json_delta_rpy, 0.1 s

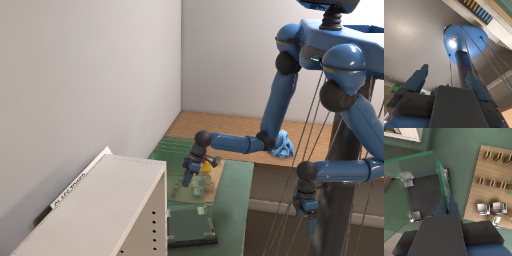R 535 -110 173, 33 1 -94, 3 -100 0, 9. L 118 216 177, -12 0 -99, 0 -100 0, 94. Base. Camera 708 1297 1060, -13 -91 -40, -99 13 2

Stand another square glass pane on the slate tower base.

{"right": {"position": {"x": 0.8, "y": -0.2, "z": -2.1}, "rotation": {"roll": 0.0, "pitch": 0.2, "yaw": 0.0}, "grip": 0.00}}
